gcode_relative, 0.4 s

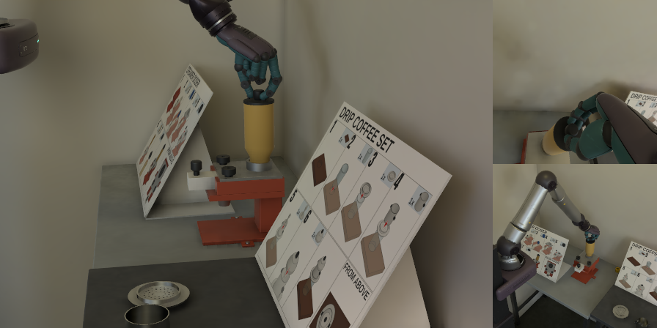R 599 -102 243, 6 12 -99, 90 -43 0, 14, tips 16 31 124, 23 61 125, 7 60 124, -10 43 56, -22 42 51. Base. Camera 475 -1520 509, 7 96 -28, 100 -7 -1

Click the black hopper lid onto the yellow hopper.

G91 G1 X-1.5 Y0.9 Z-19.1 A0.0 B0.0 C0.0 S0.3
